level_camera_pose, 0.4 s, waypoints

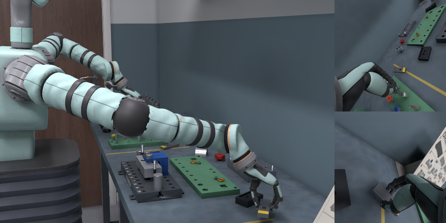R 257 461 1006, 0 100 0, 94 0 -34, 23, tips 13 22 104, 21 57 105, 6 58 105. L -142 346 1673, 0 100 0, -100 0 -2, 0, tips 12 -34 104, 15 -43 105, 6 -37 57. Base. Camera 500, 0 20 98, 100 1 0
R564615501500600500594500466023t500500500i500500500m500500500 L465586668500600500400500498000t500500500i500500500m500500500 B500500500

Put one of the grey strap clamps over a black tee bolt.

R561594504500600500596500473008t502519494i498489497m500491497 L464586668t500497500i500503499
